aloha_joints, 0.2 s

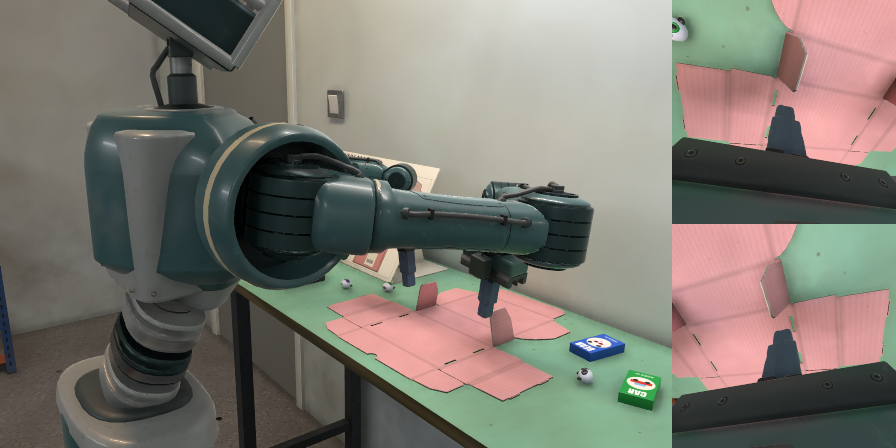R joints 82 28 -90 81 88 -77 53, 528 -98 80, 2 15 -99, -1 -99 -15, 0. L joints 82 29 -90 81 89 -77 53, 524 104 79, 0 -15 -99, 1 -99 15, 0. Torso joints 382. Base. Camera -277 -779 504, 56 79 -25, 82 -58 -1
[1.424, 0.503, -1.578, 1.421, 1.545, -1.353, 0.920, 0.00, 1.424, 0.487, -1.576, 1.411, 1.533, -1.349, 0.927, 0.00, 0.382, 0.000, 0.000, 0.000]

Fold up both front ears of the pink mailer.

[1.449, 0.662, -1.625, 1.717, 1.486, -1.414, 1.071, 0.00, 1.461, 0.645, -1.638, 1.707, 1.487, -1.403, 1.078, 0.00, 0.379, 0.000, 0.000, 0.000]
